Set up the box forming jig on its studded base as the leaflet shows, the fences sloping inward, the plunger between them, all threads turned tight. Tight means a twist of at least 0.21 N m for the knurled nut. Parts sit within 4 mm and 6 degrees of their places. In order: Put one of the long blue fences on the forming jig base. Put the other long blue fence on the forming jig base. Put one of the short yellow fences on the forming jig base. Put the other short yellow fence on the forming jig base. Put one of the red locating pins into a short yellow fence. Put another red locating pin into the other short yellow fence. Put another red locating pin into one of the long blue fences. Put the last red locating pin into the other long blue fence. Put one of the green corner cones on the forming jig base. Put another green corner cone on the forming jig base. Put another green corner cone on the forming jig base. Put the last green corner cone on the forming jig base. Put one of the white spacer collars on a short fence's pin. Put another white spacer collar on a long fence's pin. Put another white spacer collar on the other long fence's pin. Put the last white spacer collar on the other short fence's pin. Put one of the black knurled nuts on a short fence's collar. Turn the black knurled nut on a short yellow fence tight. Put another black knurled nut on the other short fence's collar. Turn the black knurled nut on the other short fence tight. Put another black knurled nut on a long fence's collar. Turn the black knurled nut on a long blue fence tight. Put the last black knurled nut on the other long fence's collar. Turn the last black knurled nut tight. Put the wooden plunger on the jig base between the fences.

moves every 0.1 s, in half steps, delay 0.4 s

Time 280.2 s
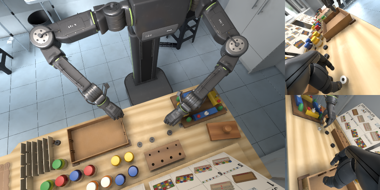C564 R469693318500600500585500447019t513517604i513562606m505536562r492534556l482533550e401616375 L540707313500600499583500555019t513483604i513438605m505464562r492466556l482467550e606630374

L499528502
L499542502
L501546502
L501542502
L501532502
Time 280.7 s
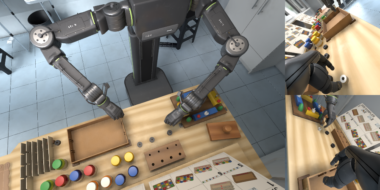C564 R469693318500600500585500447019t513517604i513562606m505536562r492534556l482533550e401616375 L541708313500600499583500555019t513483604i513438605m505464562r492466556l482467550e606631374

L501518504500500500500
L501508504
hold
hold
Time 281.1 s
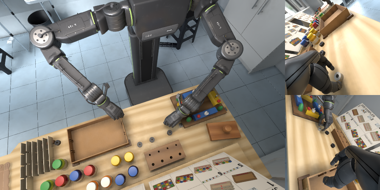C564 R469693318500600500585500447019t513517604i513562606m505536562r492534556l482533550e401616375 L541715313500600500583500555019t513483604i513438605m505464562r492466556l482467550e604637374

hold
Lt500495500i500504500
hold
Li500504500
